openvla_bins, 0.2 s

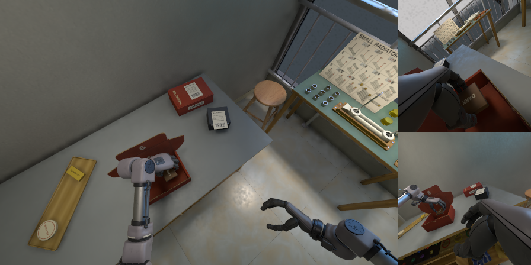R 252 312 640, -85 36 38, -17 -88 45, 45, tips 15 17 124, 23 77 125, 5 76 125, -13 77 121, -35 78 110. L -143 178 806, 0 45 89, -86 45 -23, 54, tips 15 -11 124, 23 -80 125, 5 -80 125, -14 -80 121, -34 -75 110. Base. Head 0 63. Camera 905, 0 -45 -89

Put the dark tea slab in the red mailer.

128 128 128 128 128 128 119 128 128 128 128 128 128 128 128 128 128 128 128 128 128 128 129 140 154 127 129 128 104 128 128 128 128 128 128 128 128 128 128 128 128 128 128 128 128 128 128 128 128
